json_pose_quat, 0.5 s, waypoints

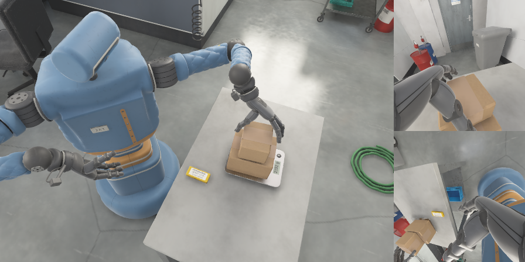R 400 -12 182, 3 100 -6, 3 -7 -100, 96, tips 17 -13 122, 29 102 125, 6 107 125, -18 107 121. L 480 473 191, 35 -27 -90, -62 -79 0, 96, tips 17 25 116, 31 -119 115, 6 -120 116, -19 -120 113. Camera 864 92 940, -53 21 -82, 37 93 0
{"right": {"position": [0.400, -0.012, 0.182], "rotation": [0.684, -0.730, 0.001, -0.022], "gripper": 0.096, "thumb": [0.017, -0.013, 0.122], "index": [0.029, 0.102, 0.125], "middle": [0.006, 0.107, 0.125], "ring": [-0.018, 0.107, 0.121]}, "left": {"position": [0.480, 0.473, 0.191], "rotation": [0.072, 0.921, -0.319, 0.213], "gripper": 0.096, "thumb": [0.017, 0.025, 0.116], "index": [0.031, -0.119, 0.115], "middle": [0.006, -0.120, 0.116], "ring": [-0.019, -0.120, 0.113]}}

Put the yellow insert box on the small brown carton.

{"right": {"position": [0.398, -0.012, 0.296], "rotation": [0.685, -0.728, -0.002, -0.025], "index": [0.029, 0.106, 0.123], "ring": [-0.018, 0.106, 0.121]}, "left": {"position": [0.478, 0.473, 0.306], "rotation": [0.074, 0.920, -0.319, 0.217], "thumb": [0.017, 0.027, 0.115], "index": [0.031, -0.120, 0.115]}}
